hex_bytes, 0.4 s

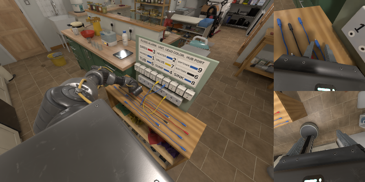R 510 304 -136, 0 100 0, 67 0 -74, 110. L -32 704 691, -15 64 75, 98 0 19, 36. Base. Head 48 47. Camera 746, 0 73 68, 100 0 0

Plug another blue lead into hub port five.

8008008008008008000007F17FC8648588037B5B7B800800800800800
